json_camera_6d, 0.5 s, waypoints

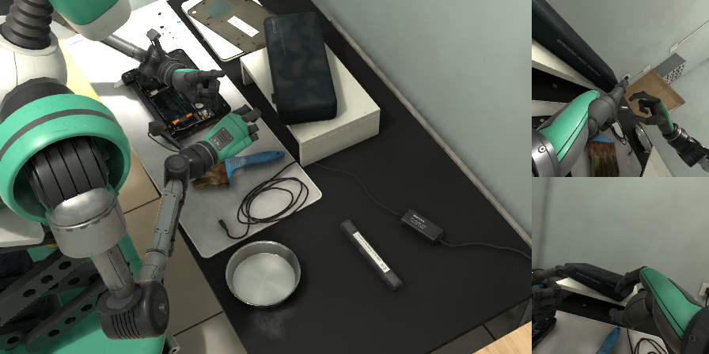R -50 -113 1684, 31 -16 94, 69 -64 -34, 32, tips 15 23 125, 24 70 125, 6 70 125, -10 40 66, -21 39 59. L -131 -155 1743, 18 76 -62, -98 19 -4, 0, tips 67 -95 80, 23 -42 60, 6 -41 60, -12 -35 48, -29 -43 57. Camera 1412, -6 -60 -79
{"right": {"position": [-0.050, -0.113, 1.684], "rotation": [-0.652, -0.752, 0.092, 0.690, -0.640, -0.338], "gripper": 0.032, "thumb": [0.015, 0.023, 0.125], "index": [0.024, 0.070, 0.125], "middle": [0.006, 0.070, 0.125], "ring": [-0.010, 0.040, 0.066], "little": [-0.021, 0.039, 0.059]}, "left": {"position": [-0.131, -0.155, 1.743], "rotation": [-0.087, -0.617, -0.782, -0.980, 0.194, -0.044], "gripper": 0.000, "thumb": [0.067, -0.095, 0.080], "index": [0.023, -0.042, 0.060], "middle": [0.006, -0.041, 0.060], "ring": [-0.012, -0.035, 0.048], "little": [-0.029, -0.043, 0.057]}}

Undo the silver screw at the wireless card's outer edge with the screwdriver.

{"right": {"position": [-0.050, -0.113, 1.685], "rotation": [-0.652, -0.753, 0.093, 0.691, -0.640, -0.337], "gripper": 0.032, "thumb": [0.015, 0.023, 0.124], "index": [0.024, 0.069, 0.125], "middle": [0.006, 0.070, 0.125], "ring": [-0.010, 0.041, 0.066], "little": [-0.021, 0.039, 0.059]}, "left": {"position": [-0.106, -0.159, 1.753], "rotation": [-0.095, -0.632, -0.769, -0.827, 0.480, -0.293], "gripper": 0.000, "thumb": [0.065, -0.096, 0.079], "index": [0.023, -0.045, 0.056], "middle": [0.005, -0.044, 0.056], "ring": [-0.012, -0.038, 0.047], "little": [-0.029, -0.045, 0.057]}}
